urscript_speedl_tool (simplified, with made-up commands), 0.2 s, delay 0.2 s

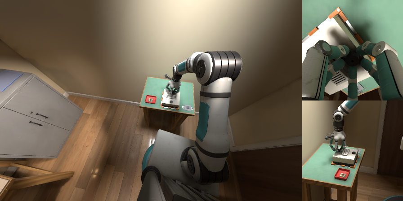R 196 751 548, 0 100 1, 99 0 -17, 32, tips 0 -24 146, 23 -7 146, 14 19 147, -14 19 147, -23 -8 146. Camera 834, 0 86 51, 100 0 0

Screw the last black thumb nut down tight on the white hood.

speedl(in_tool([0.000, 0.002, 0.000, 0.01, 0.00, -1.97]), a=5)
rq_move(204)
set_thumb([0.000, 0.000, 0.000])
set_index([0.000, 0.000, 0.000])
set_middle([0.000, 0.000, 0.000])
set_ring([0.000, 0.000, 0.000])
set_little([0.000, 0.000, 0.000])
